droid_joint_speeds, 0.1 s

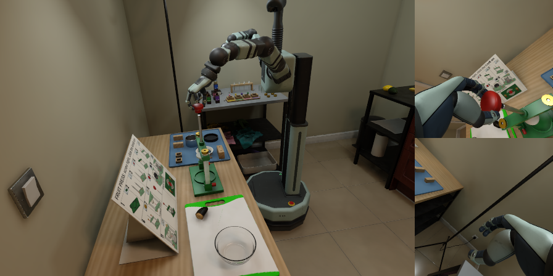R joints 158 57 41 126 52 -3 -32, 466 -234 1153, 6 10 -99, 98 16 7, 40, tips 12 13 104, 20 66 105, 6 66 105, -8 34 55. L joints 150 44 -22 47 11 -50 -34, 492 672 1216, 0 -1 -100, -89 -46 0, 36, tips 14 -14 104, 19 -64 105, 6 -62 105, -8 -36 47. Torso joints 795. Base. Camera 382 1584 1529, 8 -89 -45, -100 -5 -7

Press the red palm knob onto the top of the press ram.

[0.00, 0.00, 0.00, 0.00, 0.00, 0.00, 0.00, 0.51, 0.000, 0.000, 0.000, 0.000, 0.000, 0.000, 0.000, 0.000, 0.000, 0.000, 0.000, 0.000, 0.08, 0.01, -0.03, 0.19, 0.01, 0.15, -0.02, 0.75, 0.005, -0.026, -0.025, 0.000, 0.025, -0.010, 0.000, 0.020, -0.010, 0.000, 0.000, 0.000, 0.000, 0.000, 0.000, 0.00]
